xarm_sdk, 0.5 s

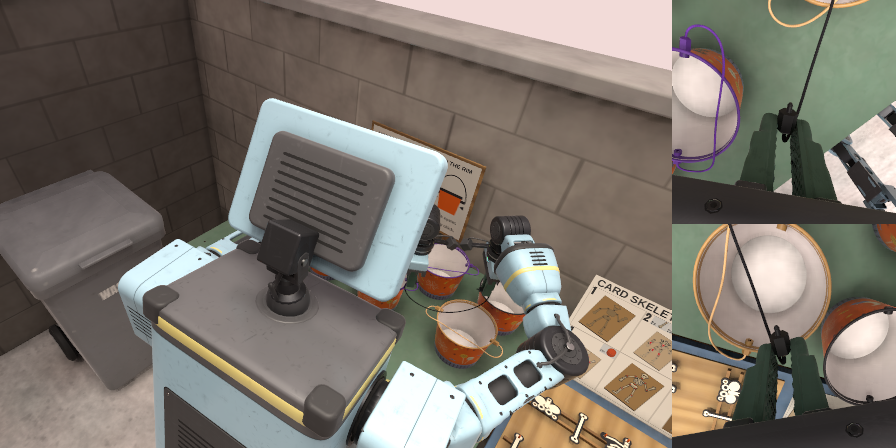R 575 -256 255, 1 -2 -100, 91 41 0, 12. L 489 -72 253, -1 0 -100, -91 -41 0, 13. Base. Camera -292 -271 1081, 67 38 -64, 53 -85 5
right.set_servo_cartesian([575.5, -255.5, 255.4, -179.9, 0.9, 113.9])
right.set_gripper_position(96)
left.set_servo_cartesian([489.4, -72.3, 253.4, 179.7, 0.1, -66.1])
left.set_gripper_position(97)
base.move(0.0, 0.0, 0.0)

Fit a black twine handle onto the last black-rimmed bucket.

right.set_servo_cartesian([577.1, -255.8, 254.7, -179.8, 0.8, 113.9])
right.set_gripper_position(0)
left.set_servo_cartesian([491.0, -72.4, 252.4, 179.6, 0.2, -66.1])
left.set_gripper_position(0)
base.move(135.3, -16.5, -7.3)
